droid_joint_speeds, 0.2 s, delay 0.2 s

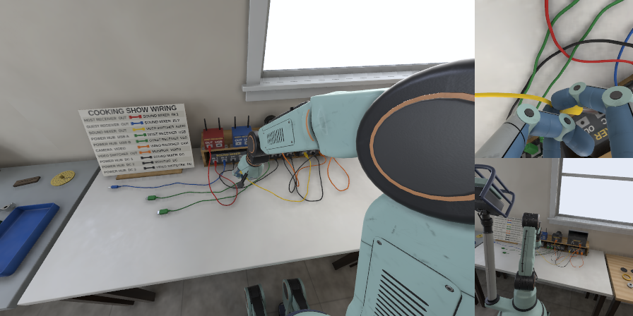R joints -11 10 114 4 28 -18, 465 108 70, 28 12 -95, 86 41 30, 14, tips 0 28 99, 8 1 130, -8 1 130. Torso joints 164. Base. Head -8 45. Camera 61 199 596, 70 -10 -71, -14 -99 0

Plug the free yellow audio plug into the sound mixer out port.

[-0.07, 0.27, -0.17, -0.59, -0.17, 1.21, 1.00, 0.000, 0.000, 0.000, 0.000, 0.000, 0.000, 0.000, 0.000, 0.000, 0.000, 0.000, 0.000, 0.00, 0.00, 0.00]
